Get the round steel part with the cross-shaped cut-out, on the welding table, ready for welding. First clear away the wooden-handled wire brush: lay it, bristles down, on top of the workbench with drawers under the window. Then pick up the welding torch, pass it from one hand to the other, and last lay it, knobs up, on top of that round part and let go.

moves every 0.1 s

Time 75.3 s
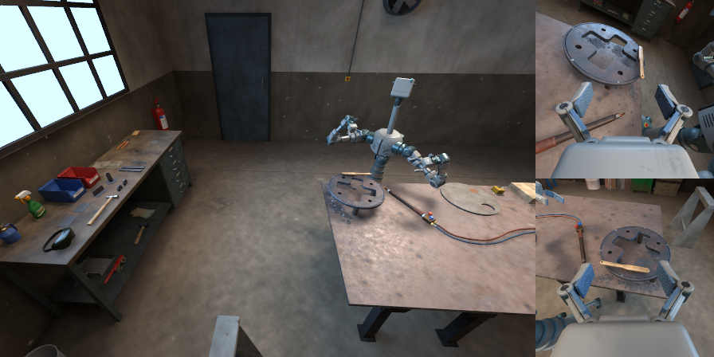C537 R700724711509538408401493488096e670773789 L789744621409539514500468595096e870793634

R500499502 L500498502
L497500504499500499500
L491504508498501497500
L483508514496501493500
L475512520494501490500
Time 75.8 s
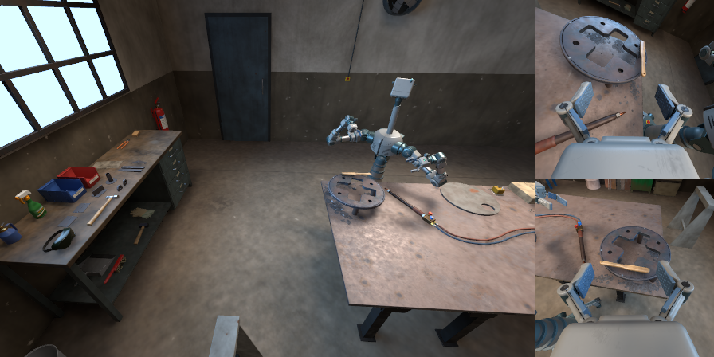C537 R700724711509538408401493488096e670773789 L783747625412546513499471596096e871791633

L469515525492502489500
L465517528491502488500
L466517527492502488500
L471515524493502489500
L476513520493501490500e513403508
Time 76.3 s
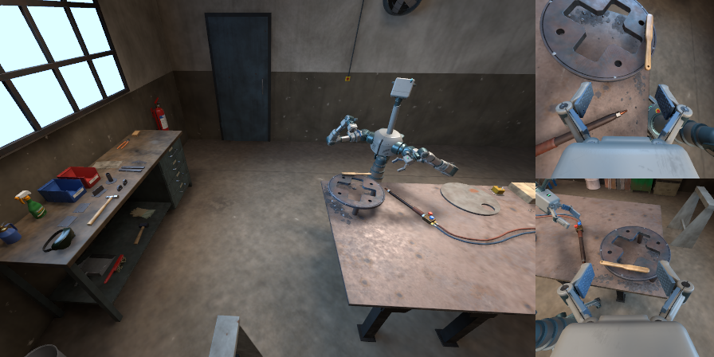C537 R699724711509538408401493488096e670773789 L765757637426566508497486599096e877760630

L473514521492501490500e496391514
L467516526492502488500e467392514
L463518529492502487500
L462519529491502487500
L462519528491503487500e425442514
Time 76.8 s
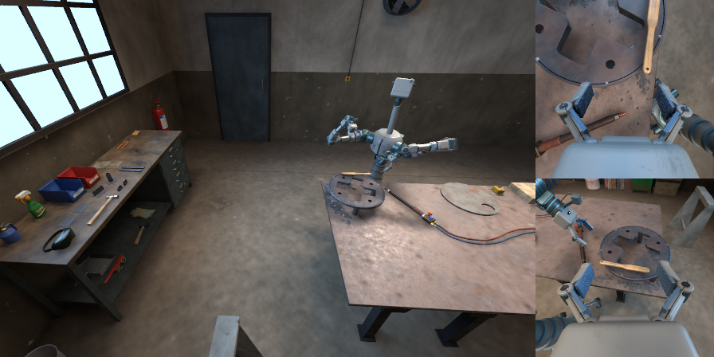C537 R699724711509538408401493488096e670773789 L746768650445583498499502600096e858706638

L463518528492503488500e423466508
L463519527492502488500e423485501
L463521525492502488500e423505493
L465523521495502492500e432529480
L469523516497501496500e445550469
